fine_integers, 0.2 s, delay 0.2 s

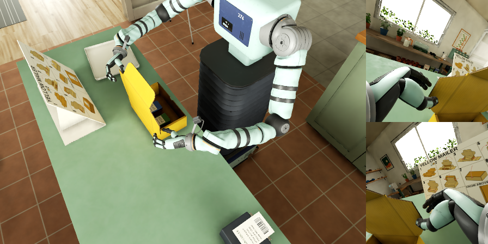R 555 -189 972, 11 93 -34, 99 -13 -2, 25, tips 13 21 104, 18 59 105, 4 58 105. L 558 164 974, 9 -94 -34, -99 -10 2, 26, tips 13 -20 104, 18 -58 105, 4 -60 105. Base. Camera 763 625 1775, -31 -47 -83, -82 57 -1
55457,-18890,97211,-15772,-13723,-10851,2541,1308,2053,10441,1777,5871,10508,352,5838,10510,55761,16416,97394,15501,-13851,10724,2641,1281,-1998,10416,1790,-5789,10485,376,-6008,10491,0,0,0

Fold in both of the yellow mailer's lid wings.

55350,-15620,97378,-15981,-13266,-11246,1633,1312,2930,10299,1777,5355,10409,342,5576,10411,55655,13169,97483,15659,-13488,11150,2074,1285,-2443,10405,1790,-5440,10514,349,-5712,10491,-1,2,0
